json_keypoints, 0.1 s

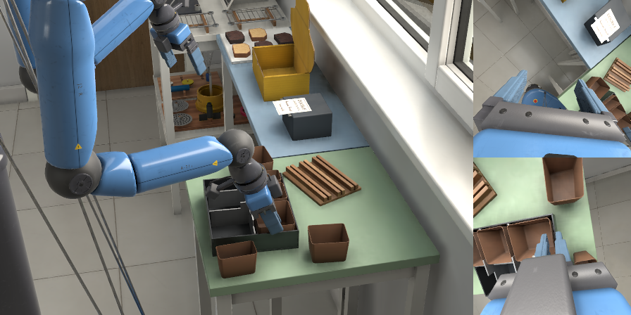R 430 -218 849, 36 -5 -93, -31 -95 -7, 16. L 438 291 1006, 34 7 -94, 42 -90 8, 94. Base. Camera -137 -1320 1816, 34 77 -54, 91 -42 -3
{"right": {"points": [387.0, -212.6, 960.7, 435.7, -201.3, 850.2, 424.8, -235.2, 847.7]}, "left": {"points": [397.7, 282.4, 1118.5, 462.6, 239.8, 1010.7, 414.2, 342.5, 1001.2]}, "base": [0.0, 0.0, 0.000]}

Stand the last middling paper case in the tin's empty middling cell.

{"right": {"points": [389.1, -215.1, 973.5, 438.1, -203.8, 863.1, 427.1, -237.8, 860.5]}, "left": {"points": [398.0, 282.5, 1118.7, 462.8, 239.9, 1010.8, 414.4, 342.6, 1001.3]}, "base": [0.2, -0.1, 0.000]}
